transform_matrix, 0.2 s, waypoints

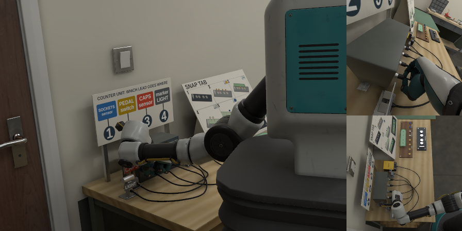R 533 -411 24, 26 -14 -96, -45 -89 1, 0, tips 14 38 105, 19 54 109, 7 45 63, -11 43 56, -22 42 51. Base. Camera -61 731 540, 40 -89 -24, -92 -39 -7
matrix: 0.853 -0.454 0.257 0.533 -0.431 -0.891 -0.142 -0.411 0.293 0.011 -0.956 0.024; gripper: 0.000; thumb: 0.014 0.038 0.105; index: 0.019 0.054 0.109; middle: 0.007 0.045 0.063; ring: -0.011 0.043 0.056; little: -0.022 0.042 0.051
base: 0.000 0.000 0.000

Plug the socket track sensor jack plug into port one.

matrix: 0.854 -0.449 0.264 0.536 -0.426 -0.894 -0.140 -0.411 0.299 0.007 -0.954 0.026; thumb: 0.018 0.047 0.102; index: 0.021 0.043 0.103; middle: 0.007 0.045 0.064; little: -0.021 0.041 0.052
base: 0.000 0.001 0.000
